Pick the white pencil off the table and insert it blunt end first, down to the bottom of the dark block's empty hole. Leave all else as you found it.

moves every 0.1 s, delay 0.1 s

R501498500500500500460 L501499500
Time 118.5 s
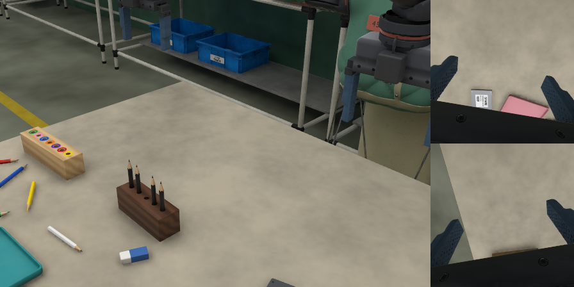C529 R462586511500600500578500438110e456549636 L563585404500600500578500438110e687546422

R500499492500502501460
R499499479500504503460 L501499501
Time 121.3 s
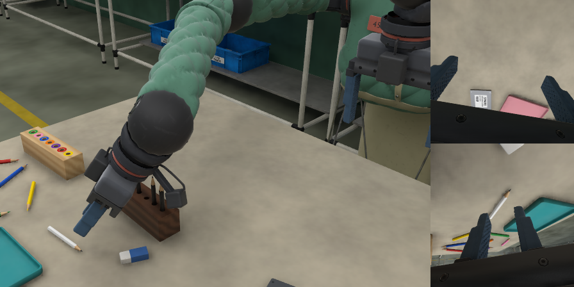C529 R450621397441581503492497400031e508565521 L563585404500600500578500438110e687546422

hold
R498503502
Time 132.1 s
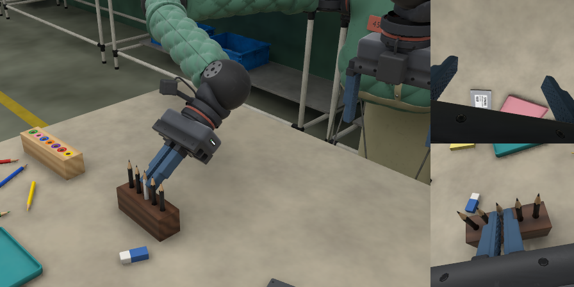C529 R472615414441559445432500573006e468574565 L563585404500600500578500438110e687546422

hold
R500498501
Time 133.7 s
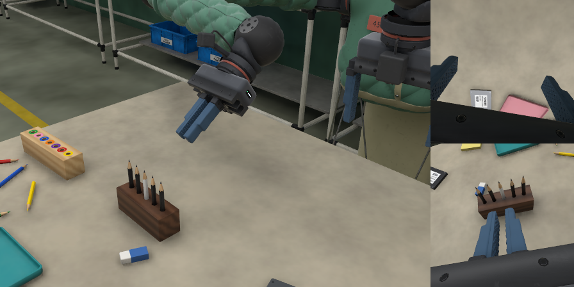C529 R488599428441559445432500573010e466564573 L563585404500600500578500438110e687546422

R501494503
hold
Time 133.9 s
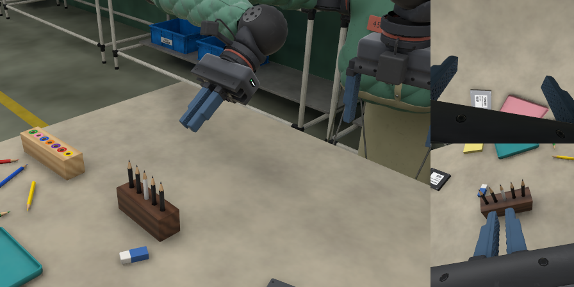C529 R489596429441559445432500573010e466562573 L563585404500600500578500438110e687546422

hold
hold
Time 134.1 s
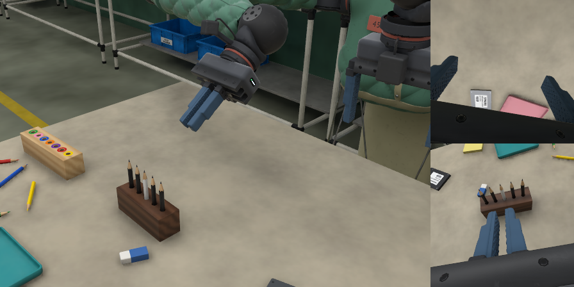C529 R489596429441559445432500573010e466562573 L563585404500600500578500438110e687546422

hold
hold
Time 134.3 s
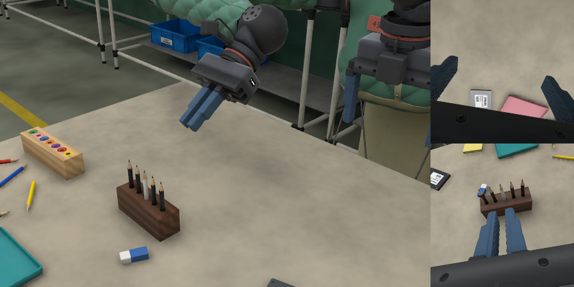C529 R489596429441559445432500573010e466562573 L563585404500600500578500438110e687546422

hold
hold
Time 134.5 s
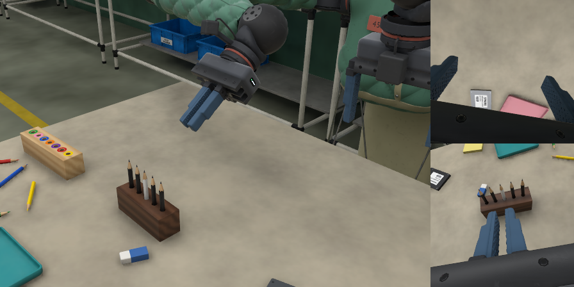C529 R489596429441559445432500573010e466562573 L563585404500600500578500438110e687546422

hold
hold
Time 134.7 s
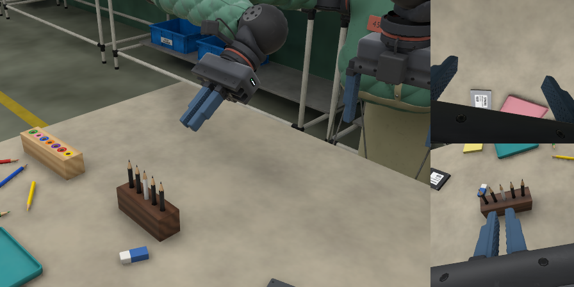C529 R489596429441559445432500573010e466562573 L563585404500600500578500438110e687546422

done
